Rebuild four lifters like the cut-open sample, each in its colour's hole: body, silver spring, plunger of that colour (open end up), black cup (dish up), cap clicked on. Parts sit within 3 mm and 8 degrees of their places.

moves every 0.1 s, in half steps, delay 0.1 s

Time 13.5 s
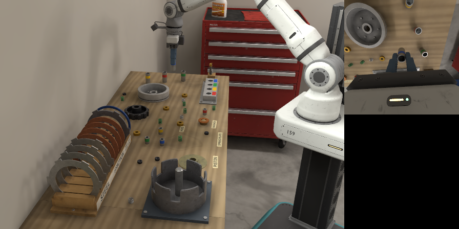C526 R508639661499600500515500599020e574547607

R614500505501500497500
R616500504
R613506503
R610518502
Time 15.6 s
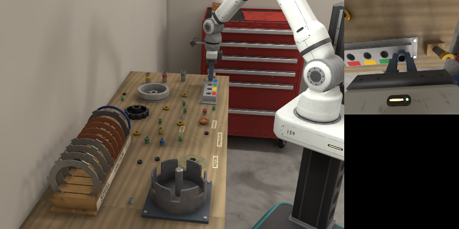C526 R548657662500600500515500599020e593536609

hold
R500500500500500500517
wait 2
R500498500
hold
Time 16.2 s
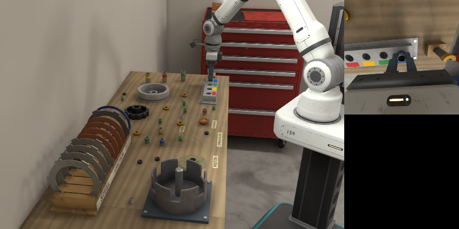C526 R548658662500600500515500599022e592537610

hold
hold
hold
R500496500
R500476500
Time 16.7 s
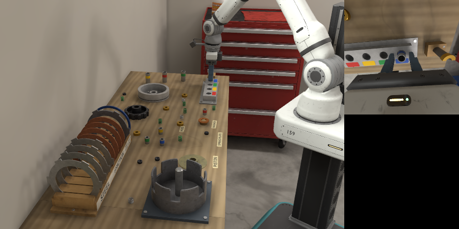C526 R548658662500600500515500599037e592536610

R495454503
R469446518
R440456536
R417476552
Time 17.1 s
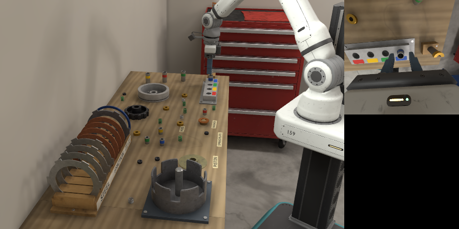C526 R544650664500600500515500599037e594535608

R410492556
R408502557
R410508556
R427518545
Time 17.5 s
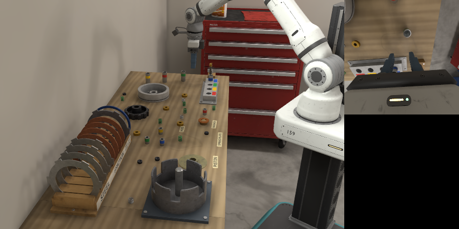C526 R526648675501600500515500599037e584544614

R449524532
R473518518
hold
hold
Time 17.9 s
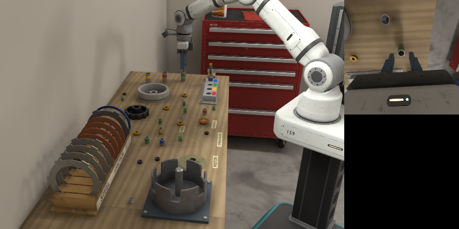C526 R517652681501600500515500599037e576555620

hold
hold
R502522499
R502540496
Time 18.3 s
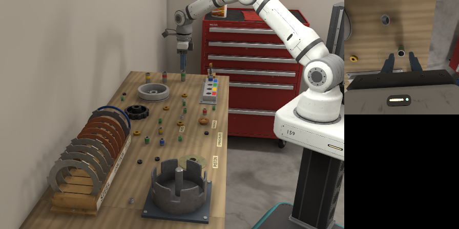C526 R517652681500600500515500599037e576555620

R502546496
R499530498
R500516500
hold
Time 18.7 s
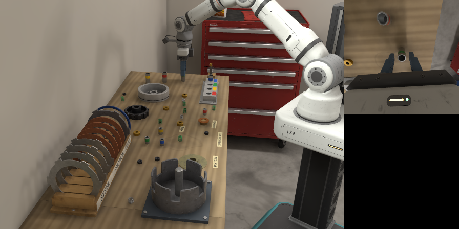C526 R517659680500600500515500599037e575558621

hold
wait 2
R500500500500500500463
hold
hold
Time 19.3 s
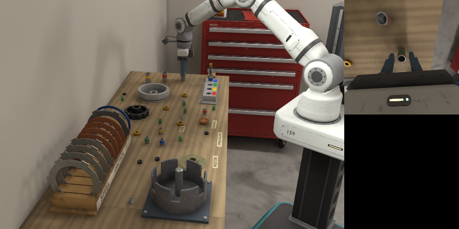C526 R517660680500600500515500599037e575558621

hold
hold
hold
R500494500
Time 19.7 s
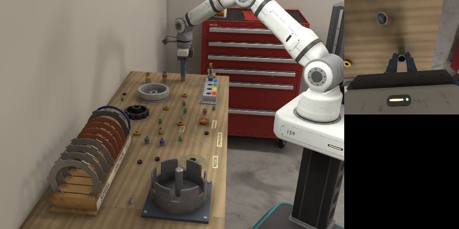C526 R517660680500600500515500599020e575558621

R500472500
R502444496
R512416486
R527408470
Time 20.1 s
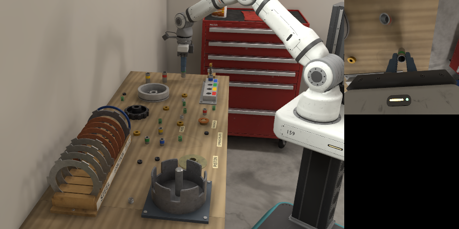C526 R518653680500600500515500599020e576556620

R547424446
R564452427
R576478416
R579494414
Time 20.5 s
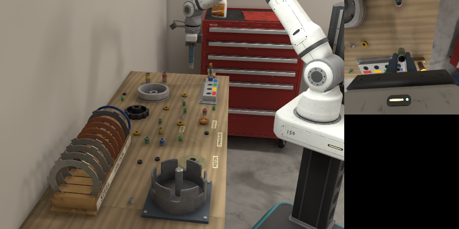C526 R528640669500600501515499599020e585542611

R579510414
R572524418
R552540439
R532550465
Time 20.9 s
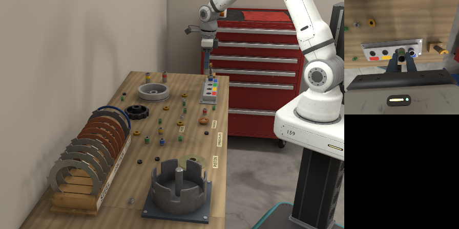C526 R543642652500600501515499599020e596530600

R514538485
hold
hold
hold
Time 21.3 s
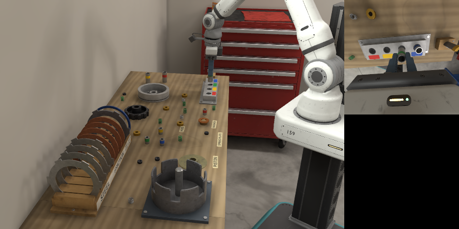C526 R546648649500600500515500599020e596529599

hold
R500510500
R500520500
R499524503
R499520503
